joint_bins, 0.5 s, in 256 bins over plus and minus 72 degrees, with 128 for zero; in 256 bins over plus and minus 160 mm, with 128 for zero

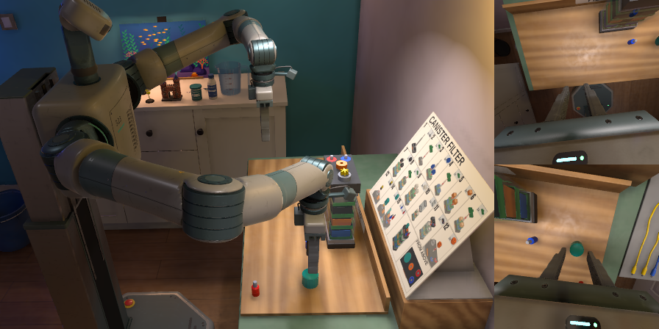R joints 100 40 -114 101 -86 71 60, 614 -240 893, 0 0 -100, -3 -100 0, 53. L joints 105 39 -92 120 103 -91 -98, 505 158 1050, 0 0 -100, 3 -100 0, 37. Torso joints 696. Base. Camera 513 -1119 1720, -5 85 -52, 100 2 -5

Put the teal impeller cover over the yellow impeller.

127 128 128 128 127 128 127 112 128 128 128 128 128 128 128 74 128 128 128 128
